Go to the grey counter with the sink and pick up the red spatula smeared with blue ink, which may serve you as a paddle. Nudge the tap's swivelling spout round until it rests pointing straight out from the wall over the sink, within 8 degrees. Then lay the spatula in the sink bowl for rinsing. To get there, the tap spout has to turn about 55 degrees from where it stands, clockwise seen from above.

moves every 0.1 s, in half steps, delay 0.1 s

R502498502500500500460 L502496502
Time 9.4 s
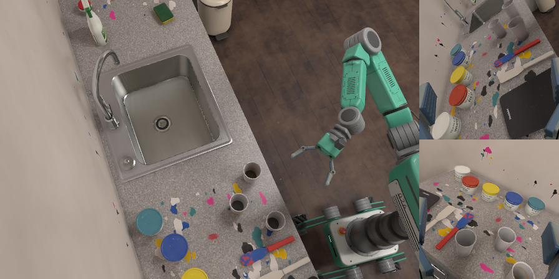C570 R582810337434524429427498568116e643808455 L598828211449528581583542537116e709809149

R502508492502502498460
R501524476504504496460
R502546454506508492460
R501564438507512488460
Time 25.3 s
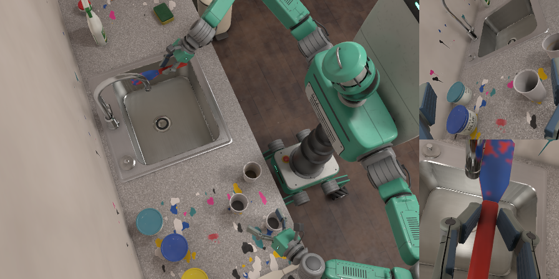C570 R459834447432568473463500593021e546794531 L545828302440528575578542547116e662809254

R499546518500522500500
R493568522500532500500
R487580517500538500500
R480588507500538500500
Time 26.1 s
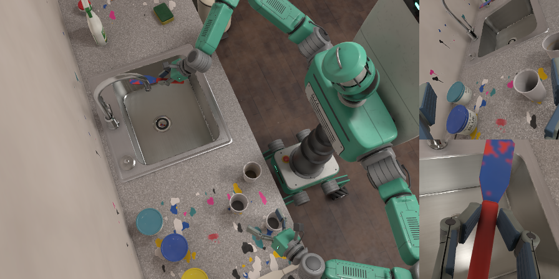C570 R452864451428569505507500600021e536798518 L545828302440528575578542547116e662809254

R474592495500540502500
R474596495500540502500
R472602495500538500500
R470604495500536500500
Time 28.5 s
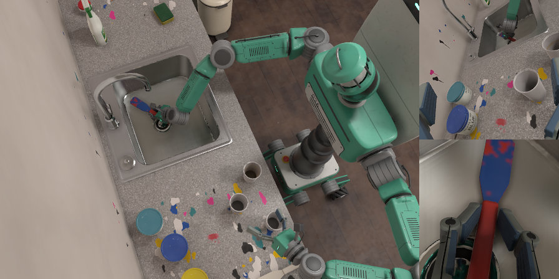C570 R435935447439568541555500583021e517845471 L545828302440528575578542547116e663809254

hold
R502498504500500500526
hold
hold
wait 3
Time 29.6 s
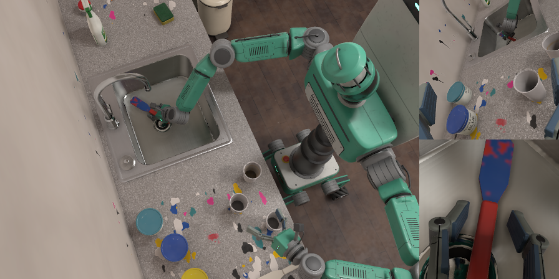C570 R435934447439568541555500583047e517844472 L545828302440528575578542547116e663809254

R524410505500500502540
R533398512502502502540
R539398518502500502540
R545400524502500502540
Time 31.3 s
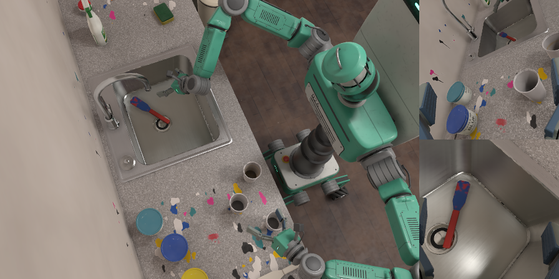C570 R457878456436565542555500583116e526802500 L545828302440528575578542547116e662809254

hold
hold
hold
hold
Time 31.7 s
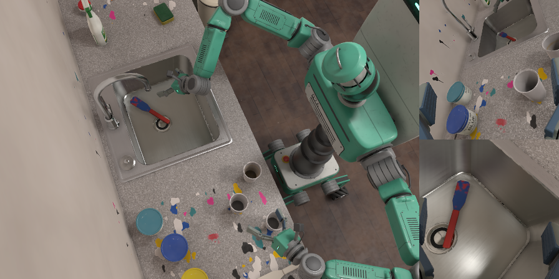C570 R457878456436565542555500583116e526802500 L545828302440528575578542547116e662809254

hold
hold
hold
hold
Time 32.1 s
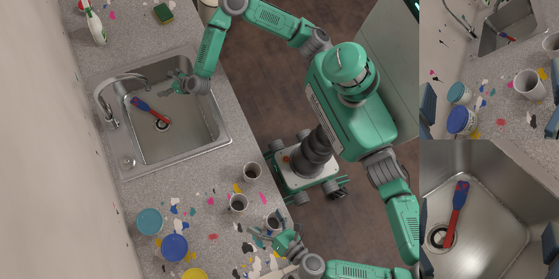C570 R457878456436565542555500583116e526802500 L545828302440528575578542547116e662809254

done
